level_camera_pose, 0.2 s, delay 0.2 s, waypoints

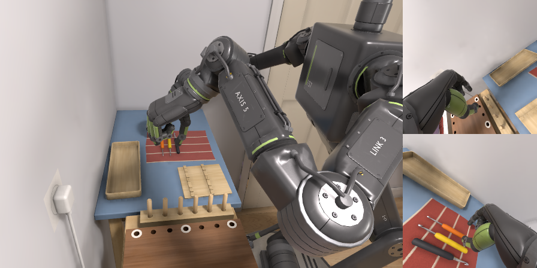R -126 510 890, 0 100 -3, -99 0 -16, 17, tips 15 24 124, 15 69 125, 6 44 74, -10 40 66, -21 39 60. L -56 312 496, -2 100 9, 99 1 11, 19, tips 15 -22 124, 16 -68 125, 6 -43 74, -10 -40 66, -22 -39 60. Base. Camera 565, 3 50 86, 100 -7 0
R468628473500600497401500484017t500500500i500500500m500500500r500500500l500500500 L486578374498600509599501511019t500500500i500500500m500500500r500500500l500500500 B500500500

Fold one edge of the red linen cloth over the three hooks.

R465626480501600490401500486017t500501500m500500499r500500499l501500500 L479593394497599512599501514015t500498500i499500500m500500501 B501501500
